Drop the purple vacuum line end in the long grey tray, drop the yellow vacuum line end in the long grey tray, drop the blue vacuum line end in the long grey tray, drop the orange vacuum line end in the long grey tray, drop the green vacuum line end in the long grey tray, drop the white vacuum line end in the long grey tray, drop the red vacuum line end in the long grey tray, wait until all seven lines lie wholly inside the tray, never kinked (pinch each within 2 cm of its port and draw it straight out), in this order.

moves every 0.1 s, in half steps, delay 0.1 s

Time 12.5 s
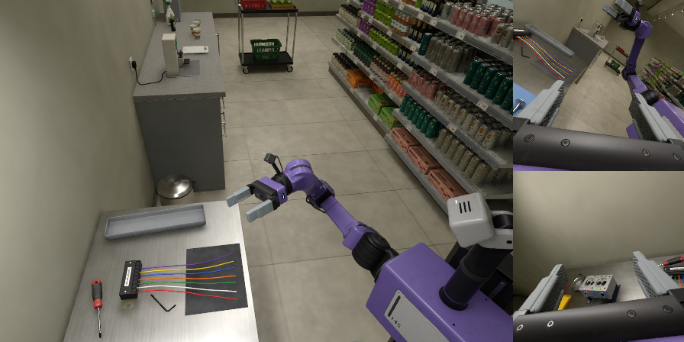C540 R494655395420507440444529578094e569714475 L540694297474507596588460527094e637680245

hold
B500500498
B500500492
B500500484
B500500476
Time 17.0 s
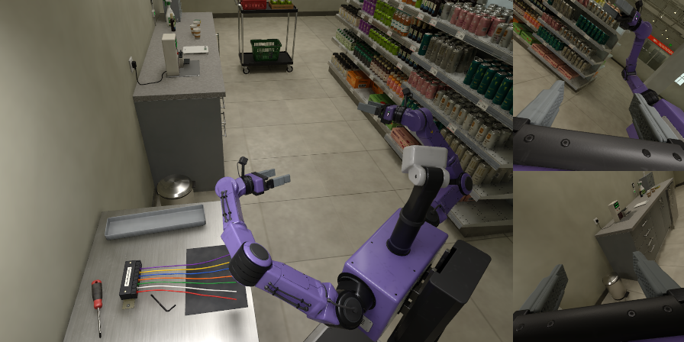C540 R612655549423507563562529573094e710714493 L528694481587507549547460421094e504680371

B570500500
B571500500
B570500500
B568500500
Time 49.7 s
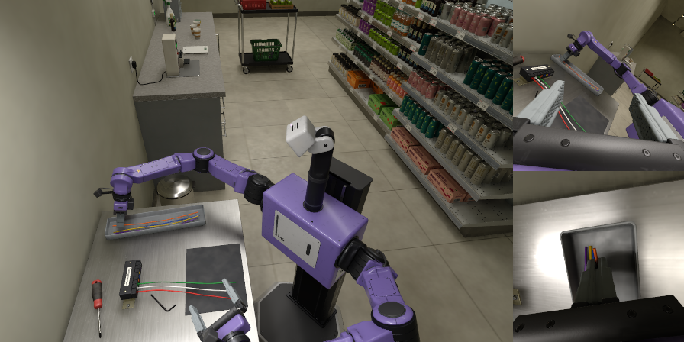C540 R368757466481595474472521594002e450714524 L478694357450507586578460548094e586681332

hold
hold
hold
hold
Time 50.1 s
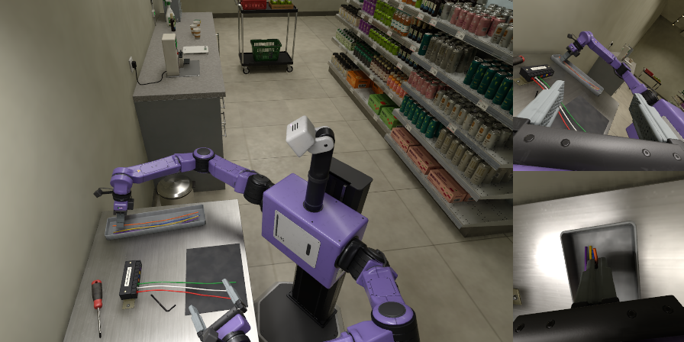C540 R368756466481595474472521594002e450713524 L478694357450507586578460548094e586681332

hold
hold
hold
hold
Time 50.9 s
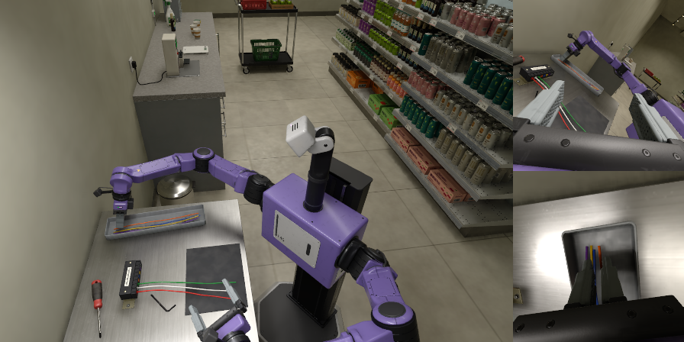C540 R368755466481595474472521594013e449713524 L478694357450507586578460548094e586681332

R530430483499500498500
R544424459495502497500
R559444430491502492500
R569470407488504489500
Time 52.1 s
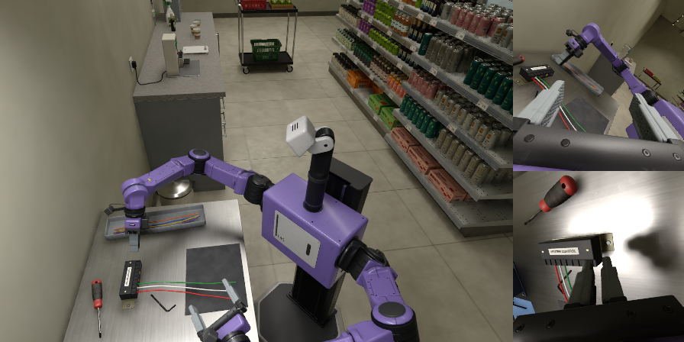C540 R401740422493590458482540590013e445710517 L478694357450507586578460548094e586681332

R560522396488504492500
R543546407491502492500
R525558429
R510558451496500498500
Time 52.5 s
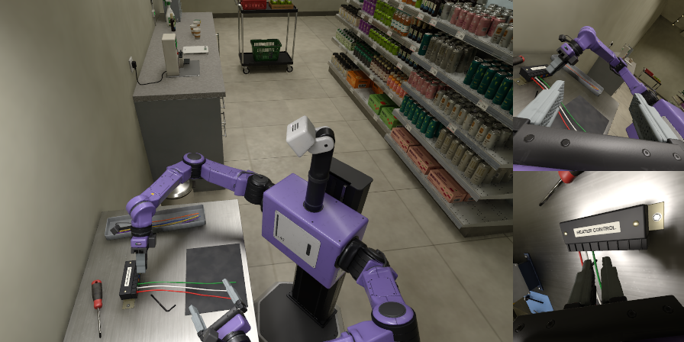C540 R411745404497588453486547587013e441709509 L478694357450507586578460548094e586681332

R500544472
R497530484
R499516493
hold
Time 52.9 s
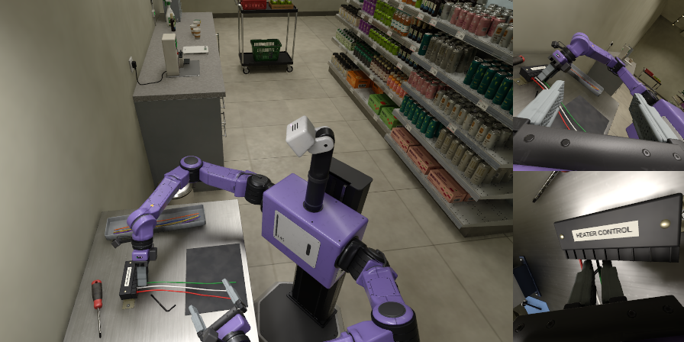C540 R412752398498587452486548587013e440710504 L478694357450507586578460548094e586681332

hold
hold
hold
hold
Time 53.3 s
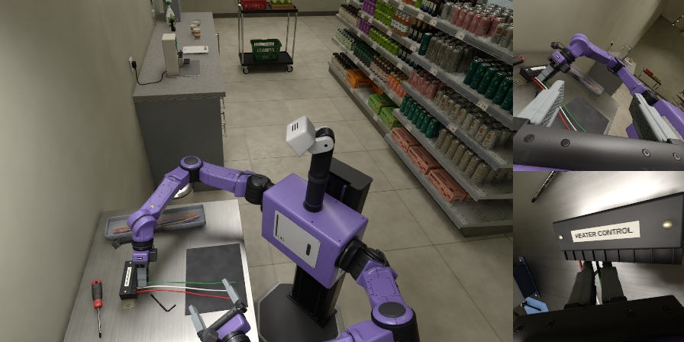C540 R412753398497587451486548587013e440711504 L478694357450507586578460548094e586681332

hold
hold
hold
hold
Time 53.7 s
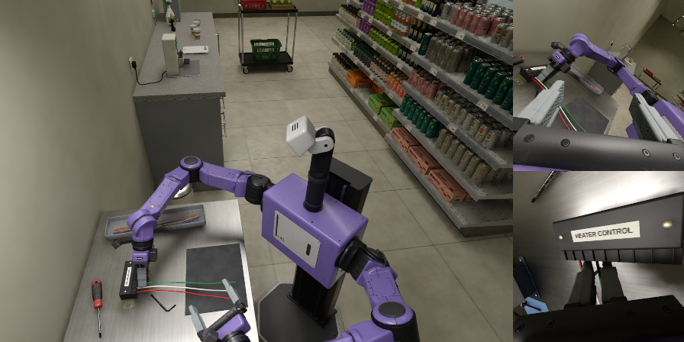C540 R412753398497587451486548587013e440711504 L478694357450507586578460548094e586681332

hold
R500500500500500500486
hold
hold
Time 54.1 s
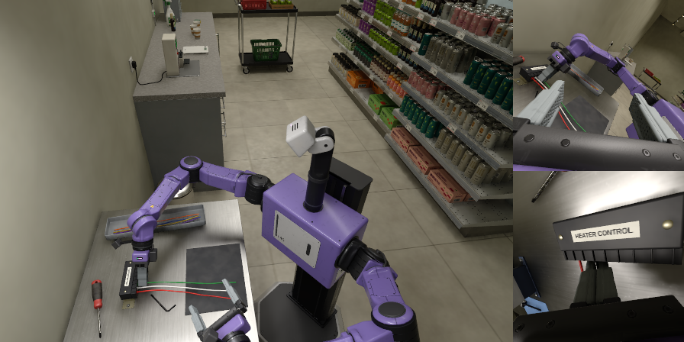C540 R412753398497587451486548587002e440711504 L478694357450507586578460548094e586681332

hold
hold
R506500501
R514500502
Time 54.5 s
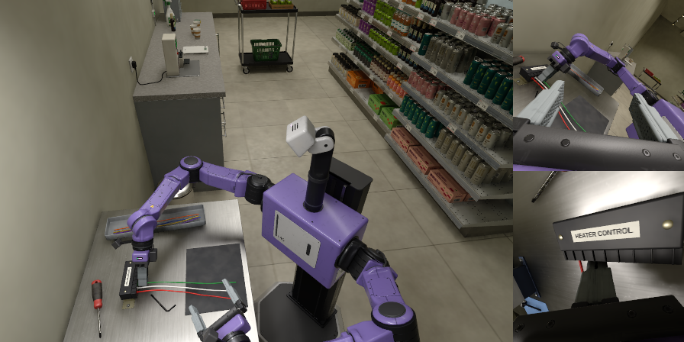C540 R412753398497587451486548587002e440711504 L478694357450507586578460548094e586681332

R524500504
R532500505
R538498506
R535490508
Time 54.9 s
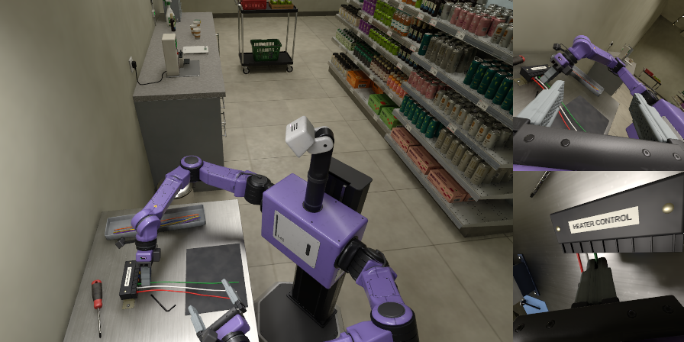C540 R415753399497587451486548587002e440711506 L477694357450507586578460548094e586681332

R524466514
R513438523
R498416540503500500500
R484410557506498501500
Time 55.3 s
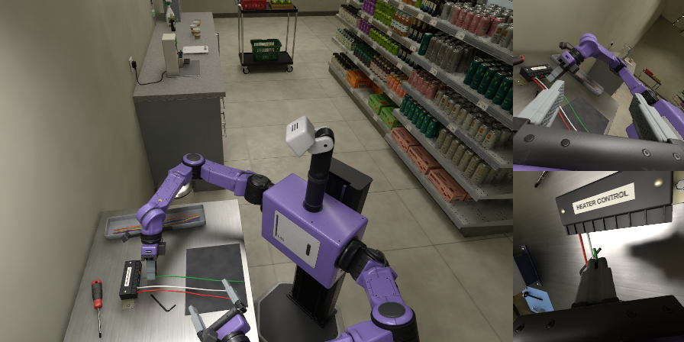C540 R419745402497587451486548587002e441710509 L477694357450507586578460548094e586681332

R460428575510498502500
R440450589512496503500
R427472597514496504500
R421482599514494504500
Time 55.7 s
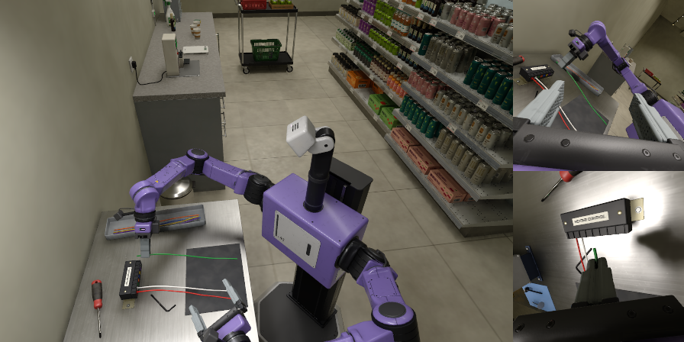C540 R412733416496590456484543589002e444707514 L478694357450507586578460548094e586681332

R421488602515494506500
R421488602515494506500
R418488602516496507500
R418486602515496506500
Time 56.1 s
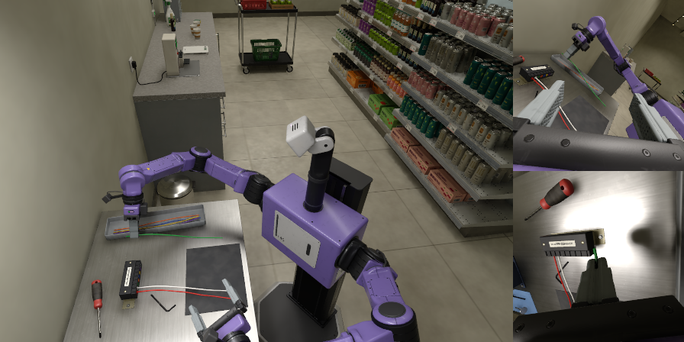C540 R397730434495593463479535591002e446708518 L478694357450507586578460548094e586681332

R418486602517496505500
R421488602517494505500e497496493
R419490601516494507500
R421498599516496507500
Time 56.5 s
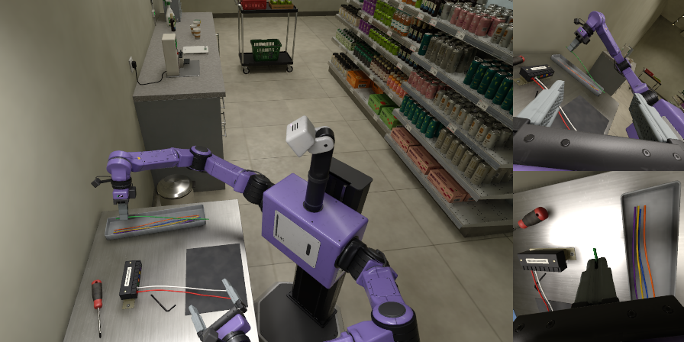C540 R383727453493596472475526593002e446706518 L478694357450507586578460548094e586681332

R428528586513496510500
R440564566510498512500
R459598538504498515500
R476614514500500513500
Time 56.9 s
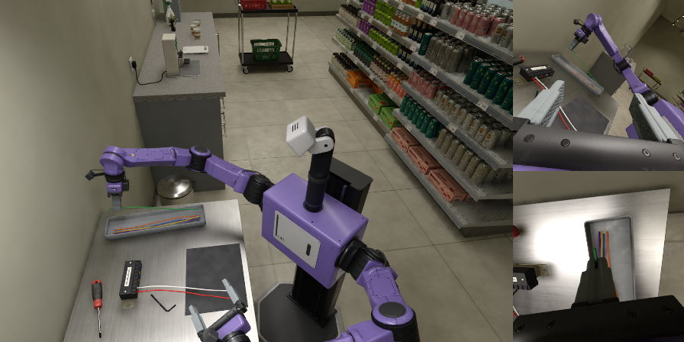C540 R371734467488597478472517594002e446707518 L478694357450507586578460548094e586681332

R488608502497500512500
R493592498498500510500
R496566498498500507500
R499546498
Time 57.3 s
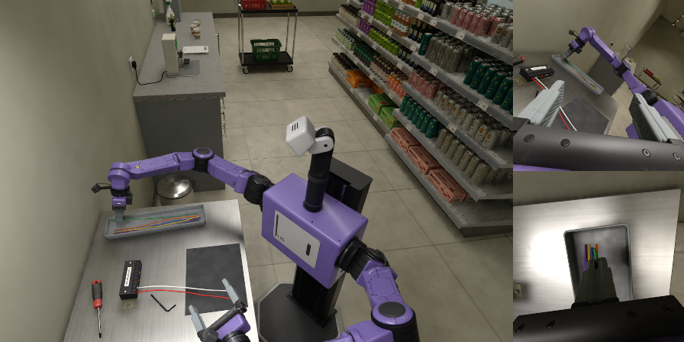C540 R368752468481596478470516594002e449712523 L478694357450507586578460548094e586681332

R500524500
hold
hold
hold
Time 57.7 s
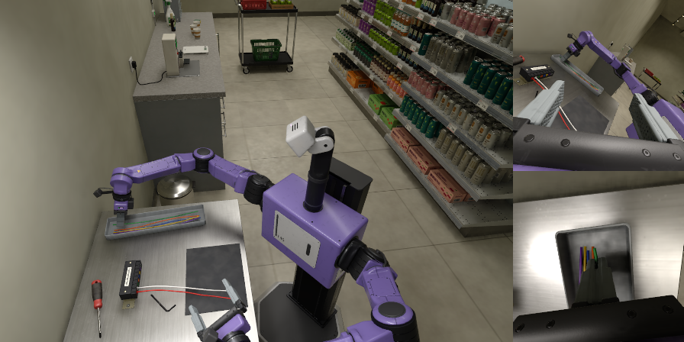C540 R368757467481595477470516594002e449714524 L478694357450507586578460548094e586681332

hold
hold
hold
hold
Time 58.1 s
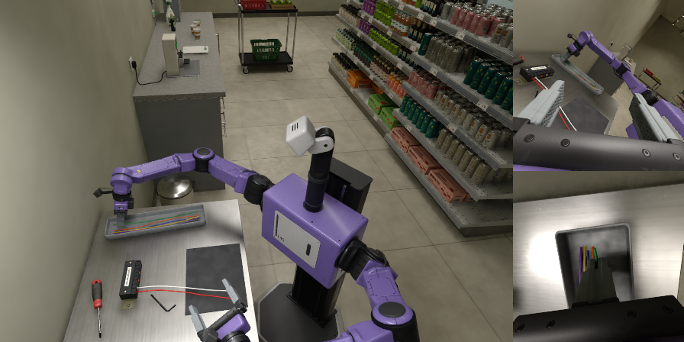C540 R368757467481595477470516594002e449714524 L478694357450507586578460548094e586681332

R500494500500500500514
R503484500500500500511
R506462501
R514442499
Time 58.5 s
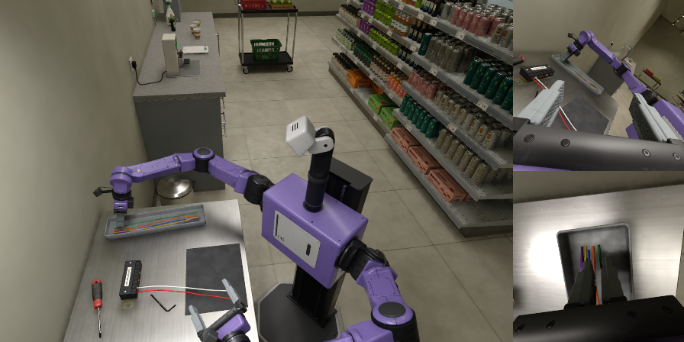C540 R368755468481595477470516594013e449713524 L478694357450507586578460548094e586681332

R531428478496500498500
R548426451493502495500
R563448419490504490500
R571474397488504489500
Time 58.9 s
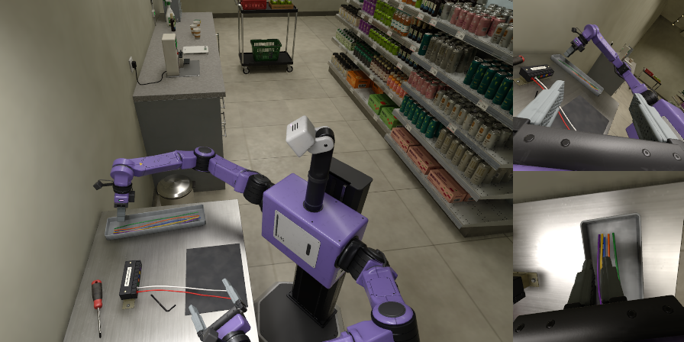C540 R374743462482595475471520594013e450712524 L478694358450507586578460548094e586681332

R575492386486504488500
R574496384486504488500
R574498384486504488500
R575498383484504487500
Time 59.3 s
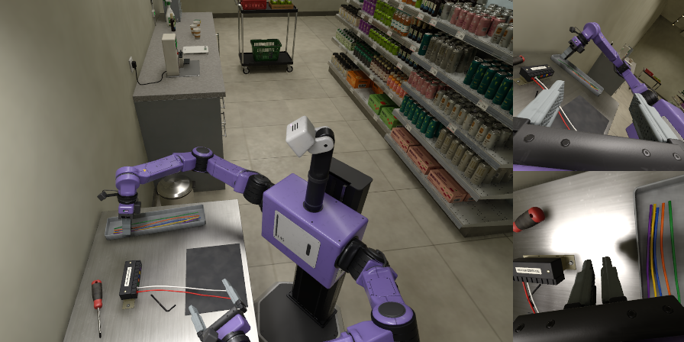C540 R387740442487594467476529593013e448711522 L478694357450507586578460548094e586681332

R577498382484506487500e481494467
R574496382483506488500e479496461
R574498382483504488500e479496458
R573500383484504490500e479496455
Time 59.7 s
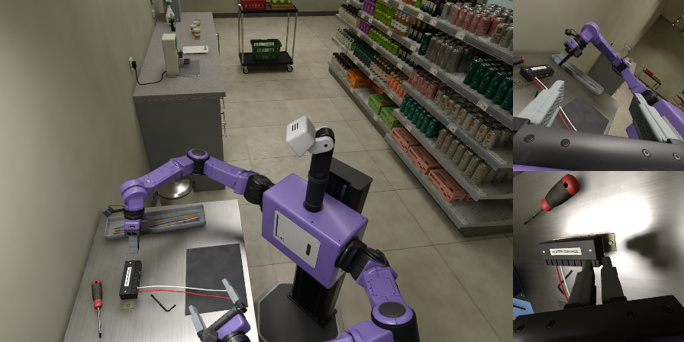C540 R401740420493591459482539590013e445709516 L478694357450507586578460548094e586681332

R564520387487504490500
R548542397488504492500
R529558421
R510560446
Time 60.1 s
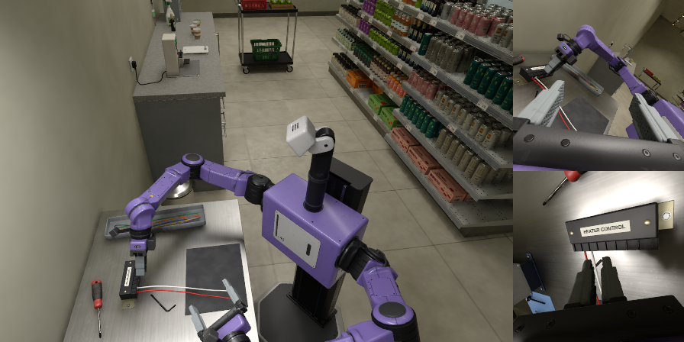C540 R412744401497588453486547587013e441708506 L478694357450507586578460548094e586681332

R501548469
R499532483
R501518492
hold
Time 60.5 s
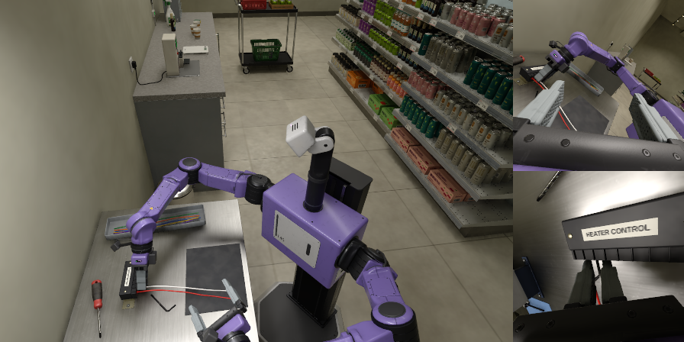C540 R412752395497587452486548587013e439710501 L478694357450507586578460548094e586681332

hold
hold
hold
hold
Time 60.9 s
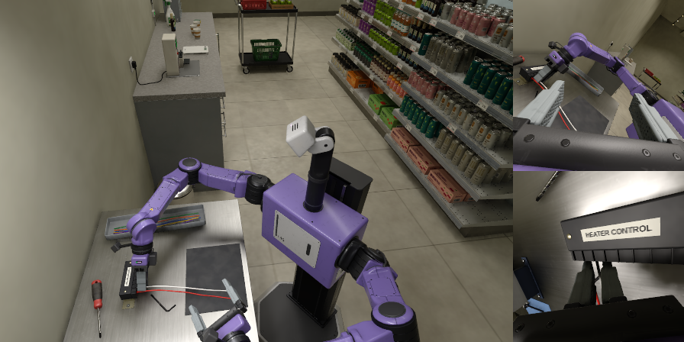C540 R412753395497587451486548587013e439710501 L478694357450507586578460548094e586681332

hold
hold
hold
hold
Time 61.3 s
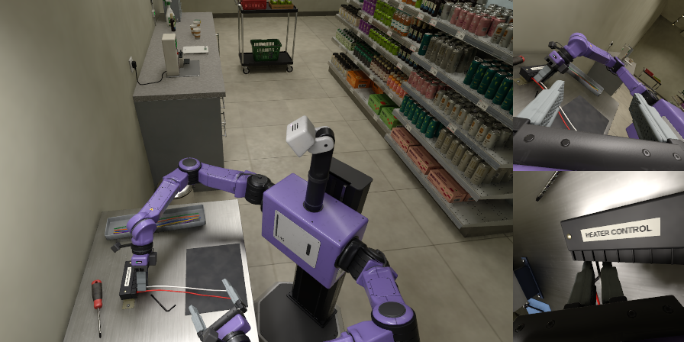C540 R412753394497587451486548587013e439710501 L478694357450507586578460548094e586681332

hold
R500500500500500500486
hold
hold
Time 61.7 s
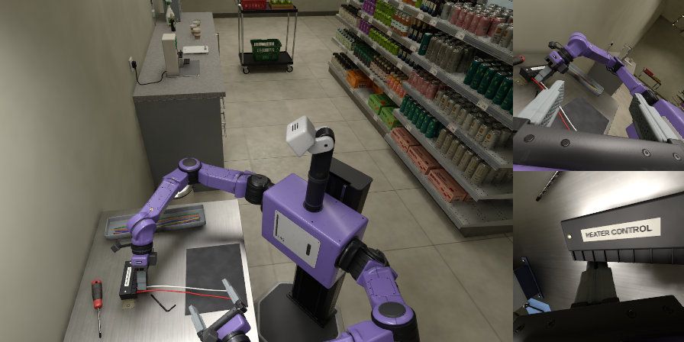C540 R412753394497587451486548587002e439710501 L478694357450507586578460548094e586681332

hold
R500500500
R506500501
R514500502
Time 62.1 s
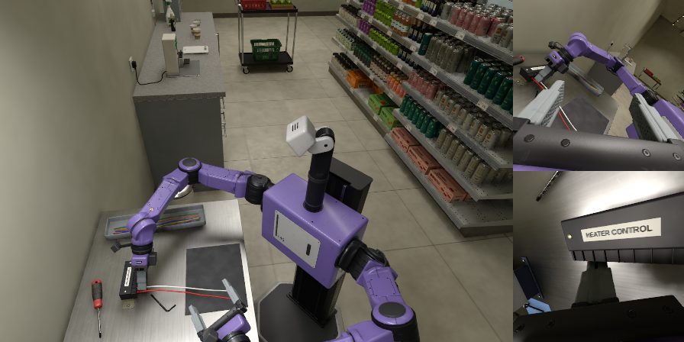C540 R412753394497587451486548587002e439710501 L478694357450507586578460548094e586681332

R522500502
R532500505
R539496507
R539490510
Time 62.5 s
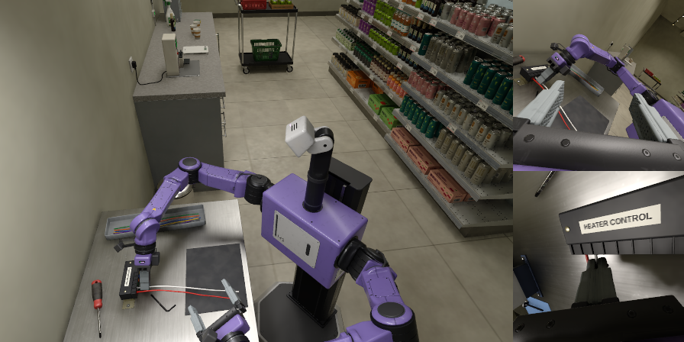C540 R416753395497587451487548587002e439710502 L477694357450507586578460548094e586681332

R527464514
R515434522
R497412541503498500500
R479408563506496501500
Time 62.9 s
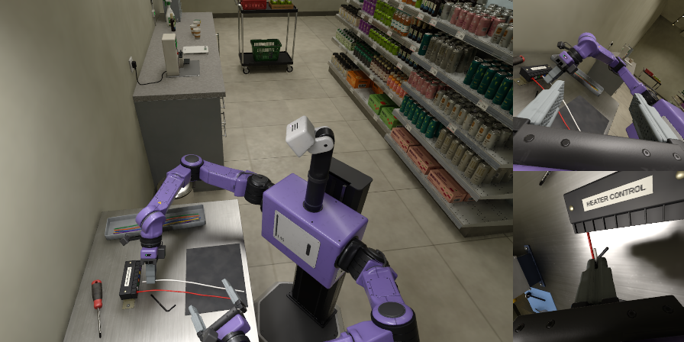C540 R420745398497587451486548587002e440709506 L477694357450507586578460548094e586681332

R457426583510494502500
R437452597511494504500
R426472603514492504500
R421482607515492506500
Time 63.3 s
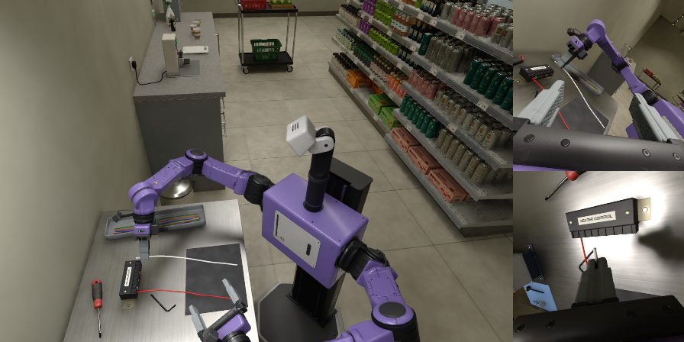C540 R412732413497590456482543588002e443707512 L478694357450507586578460548094e586681332

R420484608515492506500
R420484608515492506500
R420486608515492506500
R420486608516492507500
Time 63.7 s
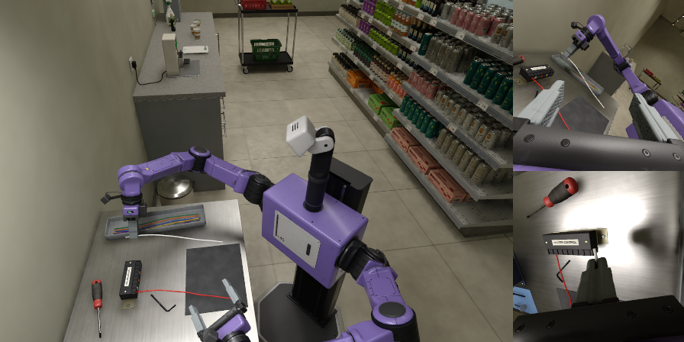C540 R397729433496593463476535591002e445707517 L478694357450507586578460548094e586681332

R420486608516492507500
R420484608516492507500
R420486608515492506500
R420490608515492506500
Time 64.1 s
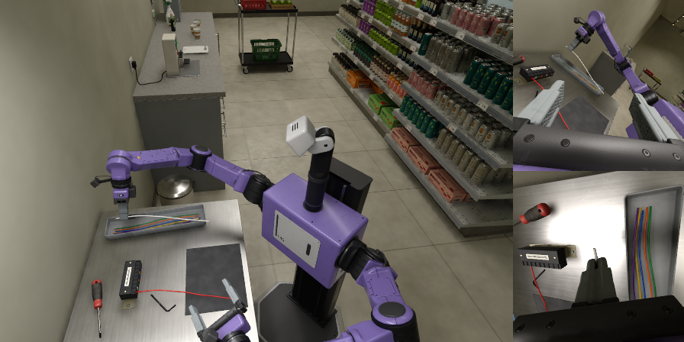C540 R383726452494596471470526592002e446706518 L478694357450507586578460548094e586681332

R427520594513494510500
R436558574510494512500
R457596545506496513500
R473616521500498513500
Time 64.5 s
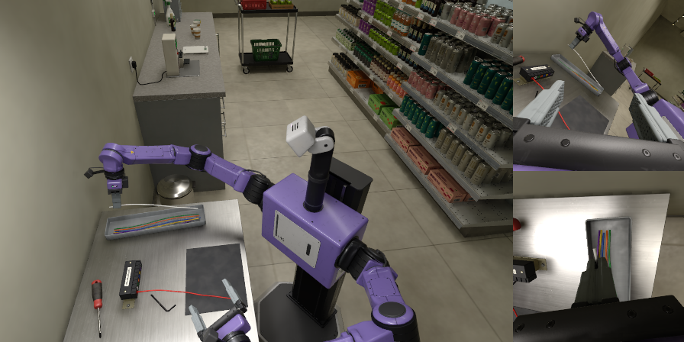C540 R370731468490597477465518592002e446705517 L478694357450507586578460548094e586681332

R485616504497500512500
R493602498496500511500
R496576495
R499552498
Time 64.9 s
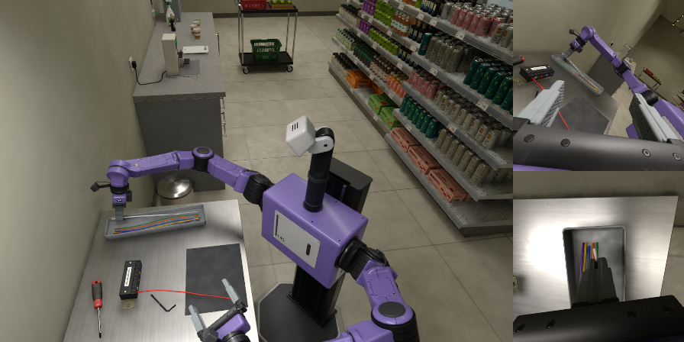C540 R368752469483596477463516592002e449711523 L478694357450507586578460548094e586681332

R499528498498500501500
hold
hold
hold
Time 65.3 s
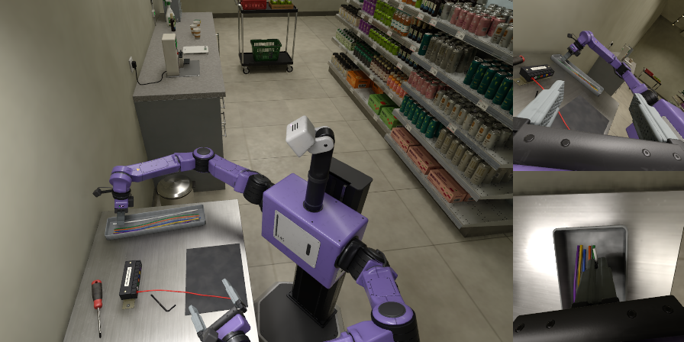C540 R368757469483595476463516592002e449713524 L478694357450507586578460548094e586681332

R501494502500500500514
R501484502500500500511
R506464501
R513444497
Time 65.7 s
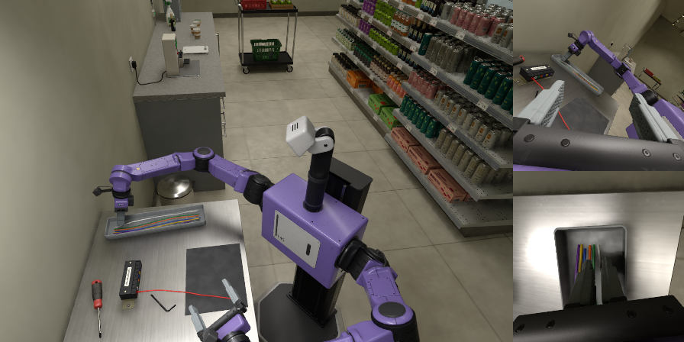C540 R368755469482595476463517592013e450713524 L478694357450507586578460548094e586681332

R528428480500502500500
R545424457497504500500
R558446425496506498500
R566472403496508495500
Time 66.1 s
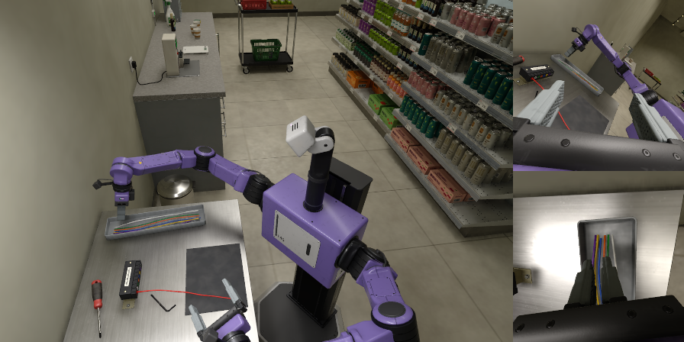C540 R373743464482595475465517592013e450712525 L478694357450507586578460548094e586681332

R568490389496508495500
R568496387496510495500e483494475
R568496387495510497500
R569496388493510495500
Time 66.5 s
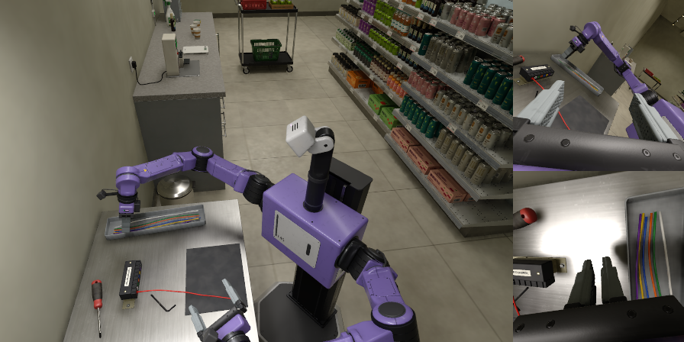C540 R386740445482595474471520594013e448710522 L478694357450507586578460548094e586681332

R571494387493508495500
R571494387493508495500
R569496388495508497500
R569496388493508498500
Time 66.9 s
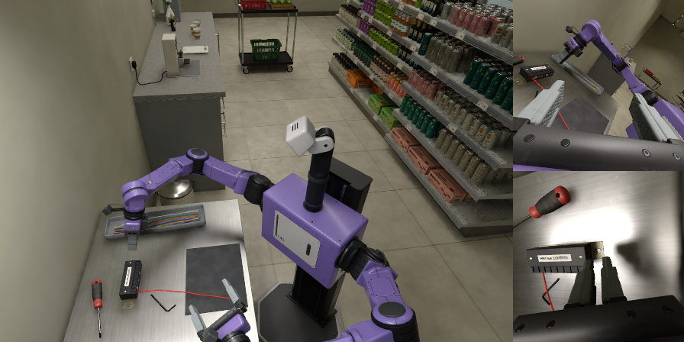C540 R398739424483595472477524594013e444707514 L478694357450507586578460548094e586681332

R568496387493508498500
R566498388493508498500
R553522396495508497500
R537546409495506497500
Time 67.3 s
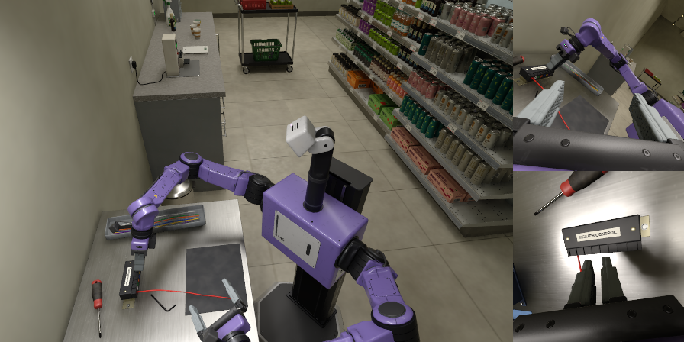C540 R410739403483594469482528594013e440703502 L478694357450507586578460548094e586681332

R514562435497504497500e487518449
R499562460e491528469
R492550481e495522484
R494534489498500501500
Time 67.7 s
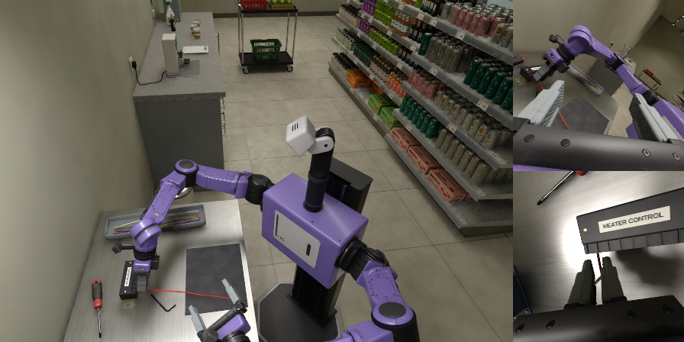C540 R413749392484594469485529595013e437705491 L478694357450507586578460548094e586681332

R496516495
hold
hold
hold
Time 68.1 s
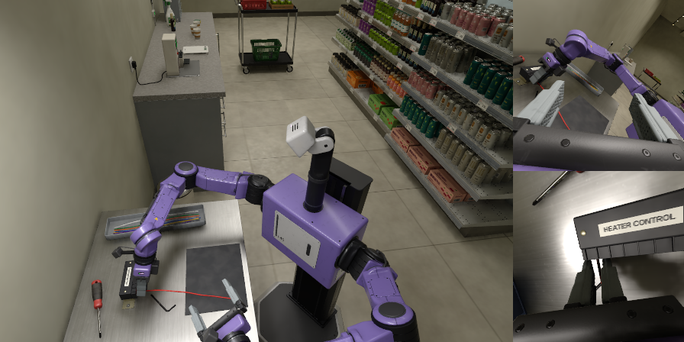C540 R413753391484593469485529594013e437707490 L478694357450507586578460548094e586681332

hold
R500500500500500500486
hold
hold
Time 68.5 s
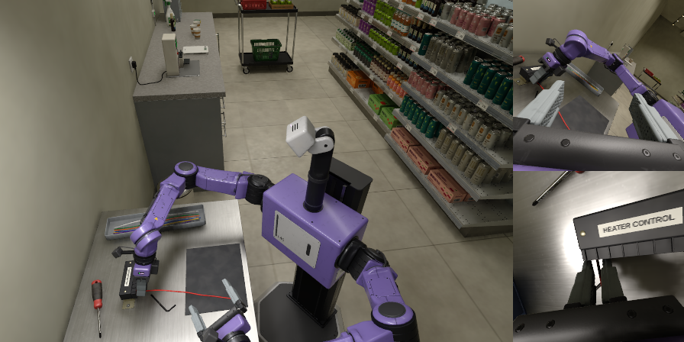C540 R413753391484593469485529595003e437707490 L478694357450507586578460548094e586681332

hold
R503500500
R508500501
R517500502
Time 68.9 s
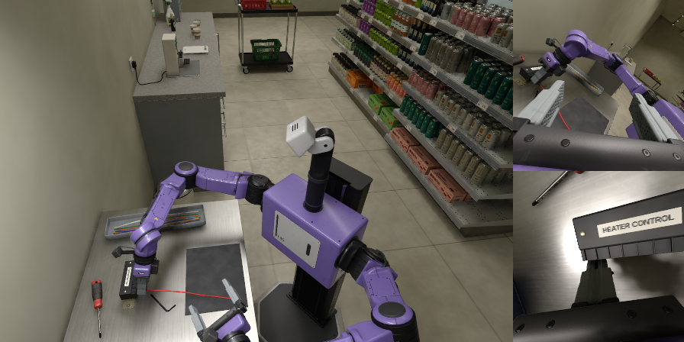C540 R413753391483593468485529594002e437707491 L478694357450507586578460548094e586681332

R525500503
R532498505
R539496507
R536488507
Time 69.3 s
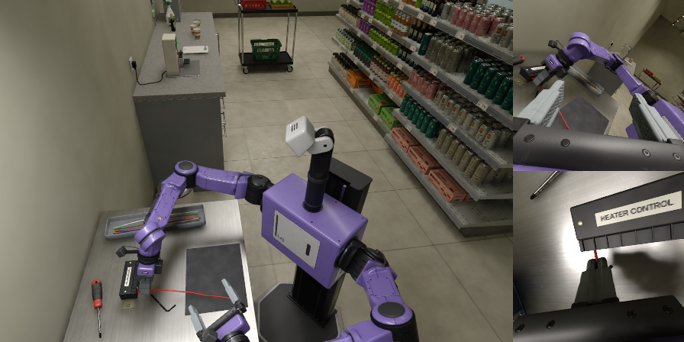C540 R416753391483593468485529594002e437707492 L478694357450507586578460548094e586681332

R527462509
R517432517
R503408533503498500500
R489404553504496502500
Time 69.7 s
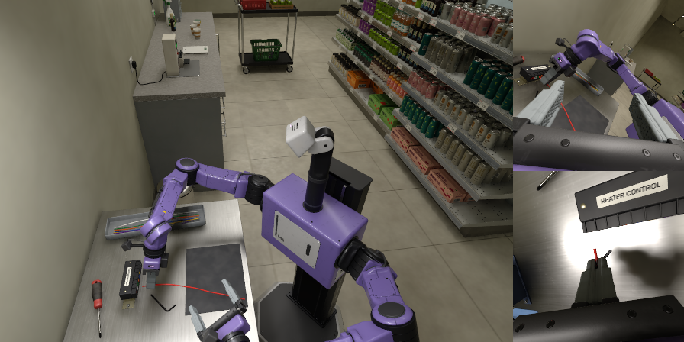C540 R421744394483593468485529594002e438705494 L477694357450507586578460548094e586681332

R466424576508494504500
R443450595511494504500
R430472605514492504500
R424482607514492504500
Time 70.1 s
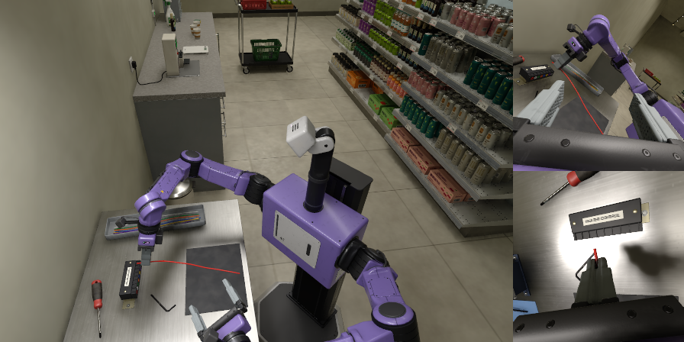C540 R414731408482594472481525595002e440701501 L478694357450507586578460548094e586681332

R426486608514490504500
R423486608513490507500
R423486608513490507500
R423486608513492507500
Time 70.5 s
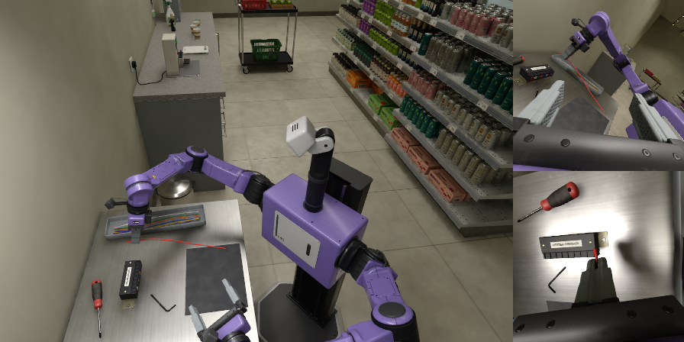C540 R401729427481596478474517595002e443702511 L478694357450507586578460548094e586681332

R424486610515492506500
R424486610515492506500
R426488608515492506500
R423488608513492507500
